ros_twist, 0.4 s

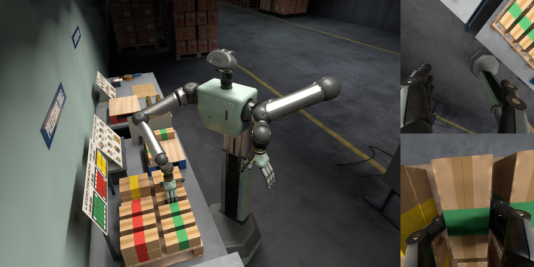R 416 -157 163, -1 0 -100, 57 82 -1, 66, tips 0 -42 145, 23 42 147, 0 42 147, -23 41 146. L 332 355 550, 0 0 -100, 0 -100 0, 126, tips 0 76 145, 23 -74 147, 0 -74 147, -23 -74 147. Base. Camera 1154 714 1364, -64 -53 -55, -62 78 -3

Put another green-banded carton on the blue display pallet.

right_twist: {linear: {x: 0.001, y: -0.046, z: 0.242}, angular: {x: 0.00, y: 0.00, z: 0.00}}
right_gripper: {position: 0.052}
right_thumb: {thumb_x: 0.000, thumb_y: -0.007, thumb_z: 0.005}
right_index: {index_x: 0.000, index_y: 0.006, index_z: 0.003}
right_middle: {middle_x: 0.000, middle_y: 0.004, middle_z: 0.002}
right_ring: {ring_x: 0.000, ring_y: 0.002, ring_z: 0.003}
left_twist: {linear: {x: 0.000, y: -0.001, z: 0.000}, angular: {x: 0.00, y: 0.00, z: 0.00}}
left_gripper: {position: 0.126}
left_thumb: {thumb_x: 0.000, thumb_y: 0.000, thumb_z: 0.000}
left_index: {index_x: 0.000, index_y: 0.000, index_z: 0.000}
left_middle: {middle_x: 0.000, middle_y: 0.000, middle_z: 0.000}
left_ring: {ring_x: 0.000, ring_y: 0.000, ring_z: 0.000}
cmd_vel: {linear: {x: 0.000, y: 0.000}, angular: {z: 0.000}}
